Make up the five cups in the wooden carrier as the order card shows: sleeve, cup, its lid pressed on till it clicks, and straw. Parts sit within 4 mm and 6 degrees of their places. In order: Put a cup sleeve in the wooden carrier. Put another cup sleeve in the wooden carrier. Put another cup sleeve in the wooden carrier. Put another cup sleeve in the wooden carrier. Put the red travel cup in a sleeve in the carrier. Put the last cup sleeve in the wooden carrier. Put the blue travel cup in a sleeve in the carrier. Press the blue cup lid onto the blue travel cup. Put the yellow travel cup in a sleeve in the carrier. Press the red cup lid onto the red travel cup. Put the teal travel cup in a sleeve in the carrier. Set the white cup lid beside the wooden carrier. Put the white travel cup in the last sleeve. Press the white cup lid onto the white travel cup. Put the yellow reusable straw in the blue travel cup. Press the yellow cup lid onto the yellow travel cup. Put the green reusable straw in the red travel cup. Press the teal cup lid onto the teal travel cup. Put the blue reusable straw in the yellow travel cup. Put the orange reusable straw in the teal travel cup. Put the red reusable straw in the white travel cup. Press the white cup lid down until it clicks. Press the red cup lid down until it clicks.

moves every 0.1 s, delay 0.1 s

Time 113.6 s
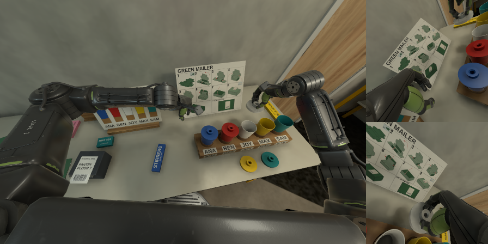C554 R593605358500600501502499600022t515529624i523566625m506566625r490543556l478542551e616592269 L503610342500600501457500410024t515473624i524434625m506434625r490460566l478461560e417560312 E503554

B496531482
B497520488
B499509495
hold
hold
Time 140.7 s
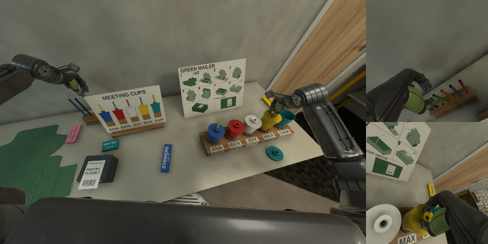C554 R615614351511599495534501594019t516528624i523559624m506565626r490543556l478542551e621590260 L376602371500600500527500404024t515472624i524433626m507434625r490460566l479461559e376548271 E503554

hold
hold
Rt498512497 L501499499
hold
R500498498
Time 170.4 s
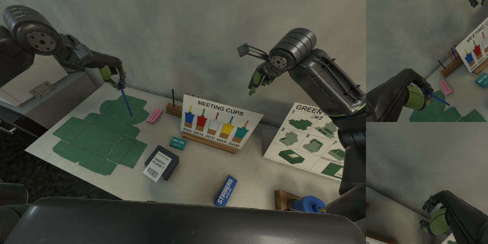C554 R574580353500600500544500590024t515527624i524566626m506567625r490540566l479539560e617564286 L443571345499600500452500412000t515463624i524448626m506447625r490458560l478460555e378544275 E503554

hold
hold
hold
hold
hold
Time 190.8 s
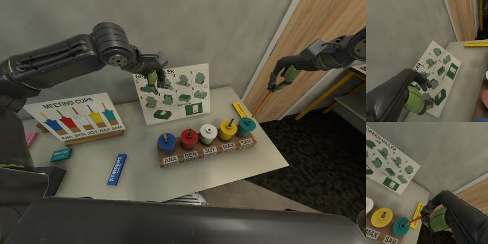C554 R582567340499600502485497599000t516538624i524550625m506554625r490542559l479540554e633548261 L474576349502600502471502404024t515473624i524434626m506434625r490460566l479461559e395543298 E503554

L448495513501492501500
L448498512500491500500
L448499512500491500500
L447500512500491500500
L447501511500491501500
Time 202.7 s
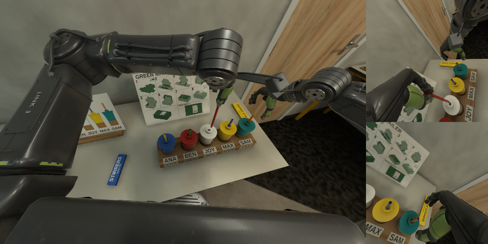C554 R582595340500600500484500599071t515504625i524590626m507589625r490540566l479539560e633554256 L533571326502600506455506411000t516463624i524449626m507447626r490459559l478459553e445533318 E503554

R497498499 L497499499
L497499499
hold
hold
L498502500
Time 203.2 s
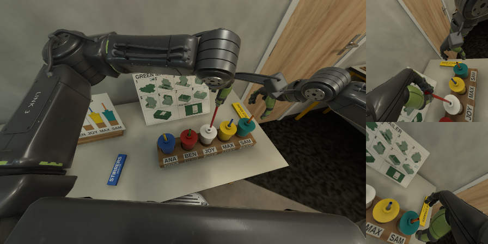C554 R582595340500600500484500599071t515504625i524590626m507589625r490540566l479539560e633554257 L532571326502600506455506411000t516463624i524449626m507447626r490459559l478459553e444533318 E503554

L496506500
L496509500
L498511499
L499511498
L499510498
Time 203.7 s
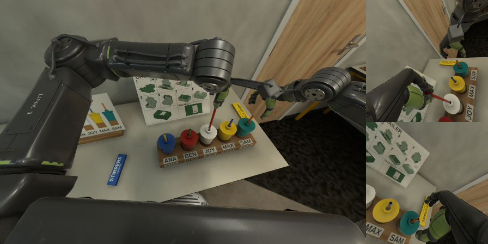C554 R582595340500600500484500599071t515504625i524590626m507589625r490540566l479539560e633554257 L531576327502600506455506411000t516463624i524449626m507447626r490459559l478459553e444536318 E503554

L499509499
L499508500
L499505499
hold
hold
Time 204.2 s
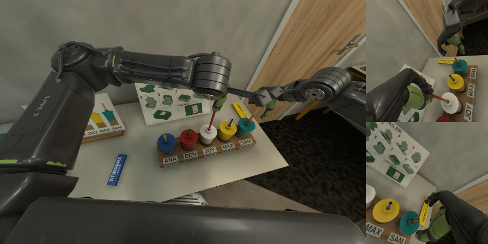C554 R582595340500600500484500599071t515504625i524590626m507589625r490540566l479539560e633554257 L531580327502600506455506411000t516463624i524449626m507447626r490459559l478459553e444538318 E503554

hold
L500516505496500501500
L501534511492500501500
L501544508494500501500e499525502
L499545501498500500500e501523501
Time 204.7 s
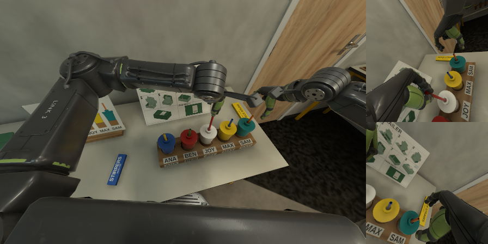C554 R582595340500600500484500599071t515504625i524590626m507589625r490540566l479539560e633554257 L532593330500600498455499411000t516463624i524449626m507447626r490459559l478459553e443546319 E503554

L499540497
L499532496
L499522497
L499515498t499496498m499503498
L499508499t500499500i500501500m500501500
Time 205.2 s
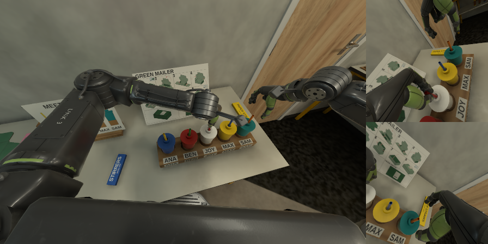C554 R582594340500600500484500599071t515504625i524590626m507589625r490540566l479539560e633554257 L532608329501600498455498411000t516463624i524449626m507447626r490459559l478459553e444554319 E503554

L499504499t500501500i500499500m500499500
L499503499t500503500i500496500m501496500
L499504499t500505500i500495500m500494500
L499504499t500512499i500481499m500486499r500500502l500500502
L498502499t500508500i501482500m500490500
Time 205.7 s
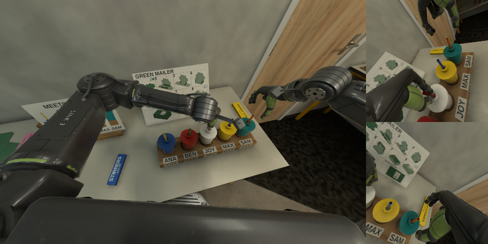C554 R582594340500600500484500599071t515504625i524590626m507589625r490540566l479539560e633554257 L532612329501600498455498411012t516469624i523445627m507439625r490459560l478459554e444557319 E503554

L498500499t500503500i500489499m500494500l501502503
L499497499r500500502l501501504
L499485499m500501500l501501503
L499473499r499500502l500500502e502483501
L499474498501500501500r499500502l500500502e503483501
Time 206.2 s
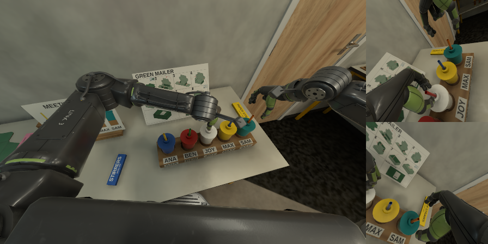C554 R582594340500600500484500599071t515504625i524590626m507589625r490540566l479539560e633554257 L532608329501600498455499411024t516473624i523434626m507434625r490459563l479461558e444556319 E503554

L499481497m500499500e503486501
Re500499501 L499488497501500501500m500499500r500500502e503491499
L499492497
L499495498r500501501
R499500499500500499500 L498499499
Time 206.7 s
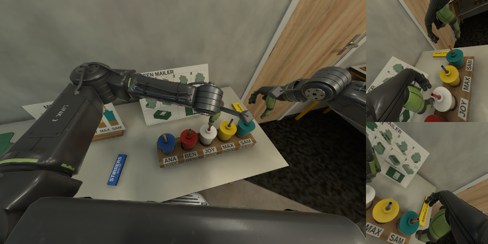C554 R582595340500600500484500599071t515504625i524590626m507589625r490540566l479539560e633554257 L532601328499600499455499411024t516472624i523434626m507433625r490459565l479461560e445549319 E503554

Lr500501501
hold
hold
L499507500t499509500i501491500m500491500
L499513502
L499510501
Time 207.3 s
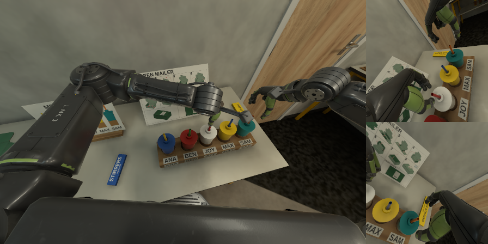C554 R582595340500600500484500599071t515504625i524590626m507589625r490540566l479539560e633554257 L532603328499600499455499411032t515476625i524430626m507429625r490460566l479461560e444551319 E503554

Lt500503500
hold
hold
hold
L499514499
L499529500
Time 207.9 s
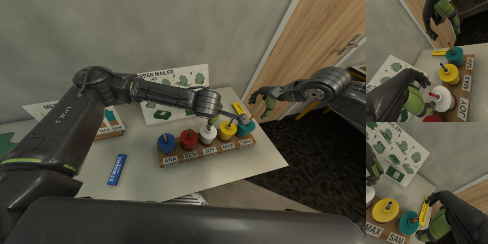C554 R582595340500600500484500599071t515504625i524590626m507589625r490540566l479539560e633554257 L532605329499600500455499411042t515482625i524425626m507424625r490460566l479461560e444553319 E503554

L499530500
L499523499
L499517498
L499511498e501503500
L499505499e502500500
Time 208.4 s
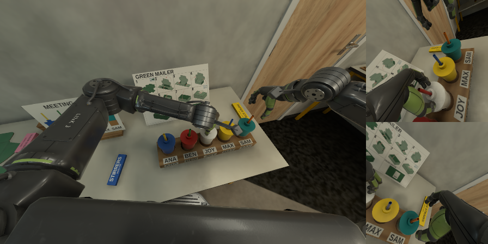C554 R582595340500600500484500599071t515504625i524590626m507589625r490540566l479539560e633554257 L532619328499600499455499411042t515482625i524425626m507424625r490460566l479461560e445560318 E503554

hold
hold
Lt500493500i499508500m500506500
Lt500487500i499513500m500512500
Li500507500m500512500
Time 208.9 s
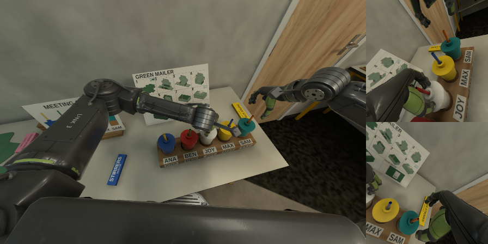C554 R582595340500600500484500599071t515504625i524590626m507589625r490540566l479539560e633554257 L532620329499600499455499411035t515478625i524429626m507427625r490460566l479461560e445561318 E503554

Lt500495500i500506499m500506500
Lt501498499i500505499m500501499
Lt501493498i499507498m499503498r500500498l500500498
Lt501488497i499507498m499504498r500500497
Ll501500497
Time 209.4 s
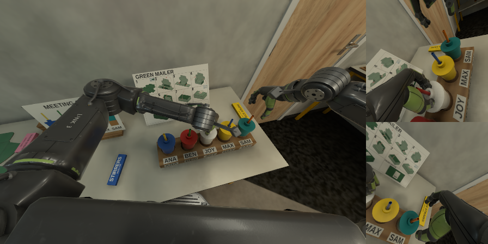C554 R582595340500600500484500599071t515504625i524590626m507589625r490540566l479539560e633554257 L532620329499600499455499411023t515473625i524436626m506435625r490460565l479461559e445561318 E503554

Lt502488497i499507498r500500497
Lt502488497m500504499r500500497l501499497
Li499508498
Lr500500497l500500498
Lt502488497l500500498
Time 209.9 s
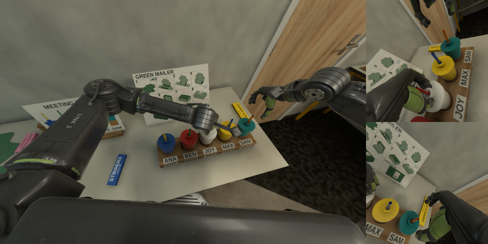C554 R582595340500600500484500599071t515504625i524590626m507589625r490540566l479539560e633554257 L532620329499600499455499411022t514472624i524435626m506435625r490460561l479460555e445561318 E503554

Lt502487497i498509498r500499497l500500498
L499497499l500499498
L499495499m500505498r500499498l500499498
L499496498r500499498l500499498
L499498497t502486496
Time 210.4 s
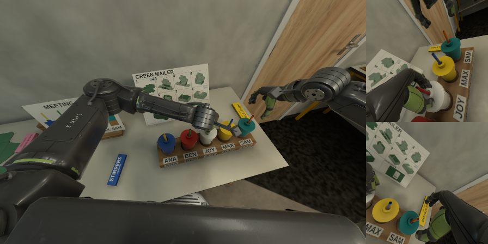C554 R582595340500600500484500599071t515504625i524590626m507589625r490540566l479539560e633554257 L532619329499600499455499411022t514472624i524435626m506435625r490459557l478459552e445560318 E503554

L499500497i499510497r500499499
L499501498r500498499
L499501499
Lt502489497i498507498m500503499
L499500499t501496499i499502499m500501499r500501500
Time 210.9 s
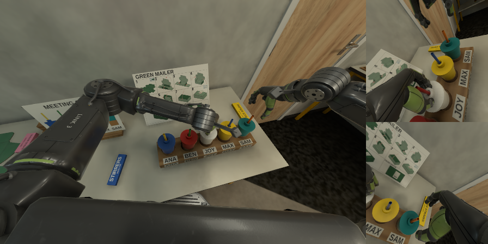C554 R582595340500600500484500599071t515504625i524590626m507589625r490540566l479539560e633554257 L532620328499600499455499411022t514472624i524436626m506435625r490457556l478459551e445561318 E503554

Lt500501500i500499500m500499500
Lt500503500i500497500m500497500
Lt500505500i500495500m500495500
Lt501508500i499489499m500491500r500501502l500501504
Lt501505500i500493499m500494500r500501506l500501503
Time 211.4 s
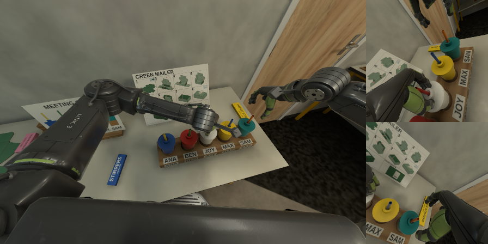C554 R582595340500600500484500599071t515504625i524590626m507589625r490540566l479539560e633554257 L532620328499600499455499411030t514477624i524431626m506431625r490458556l478459551e445561318 E503554

Li500497500r500501505l501502506
L499497499i500501500l500500503
L499486499r499499504l500500503
L499473499t500499500l500500502
L499462499
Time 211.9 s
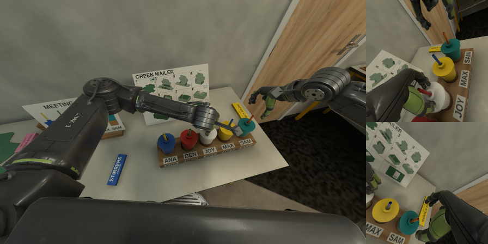C554 R582595340500600500484500599071t515504625i524590626m507589625r490540566l479539560e633554257 L532615328499600499455499411039t515480624i524427625m506426625r490459564l478460558e445558319 E503554

L499458499t500501500i500498500m500498500r500500502e500475502
L499465499t500502500l501500501e502478501
L499475499r500501501e502485501
L499487499
hold
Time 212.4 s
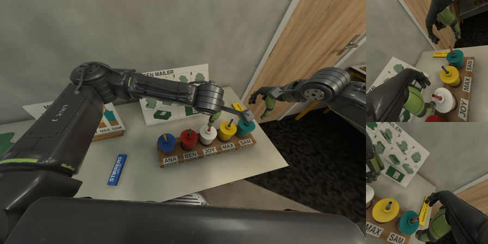C554 R582595340500600500484500599071t515504625i524590626m507589625r490540566l479539560e633554257 L532599328499600499455499411042t515482624i524425625m506424625r490459566l479460559e445548319 E503554

L499498499
hold
L498498499
L496491498
L492483497t500494500i500505500m500504500
L482485495
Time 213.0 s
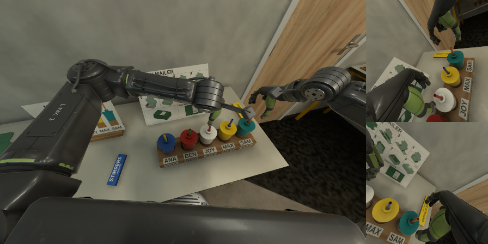C554 R582595340500600500484500599071t515504625i524590626m507589625r490540566l479539560e633554257 L530595328499600499455499411041t515481624i524426625m506425625r490459566l479460559e443547319 E503554

L472491493i500505500m500504500
R498499499 L463497491t500496500i500505500m500504500
L458501489t500496500i500504500m500504500e461499493
L463506490t500497500m500504500
L472509492t500496499i500502500m500501500
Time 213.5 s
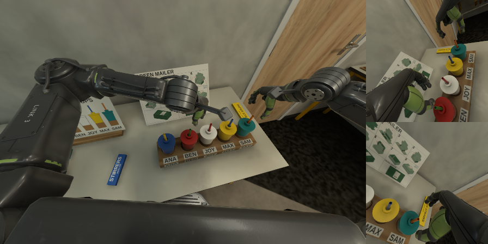C554 R582595340500600500484500599071t515504625i524590626m507589625r490540566l479539560e634554257 L512595323500600500455500411026t515473624i524433625m506432625r490459566l479460559e426546316 E503554

L483512495500500501500t500499500i500501500m500502500
L492511497
L497509498
L497506499t500501500
hold
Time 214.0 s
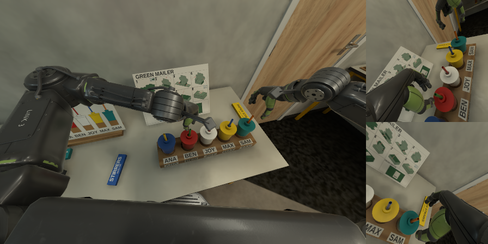C554 R582595340500600500484500599071t515504625i524590626m507589625r490540566l479539560e633554257 L507600322499600500455499411024t515472624i524434625m506434625r490459566l479460559e421550314 E503554

L498500499
hold
hold
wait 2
L502508498t500506500i500494500m500494500
L504516497t500509500i500491500m500491500
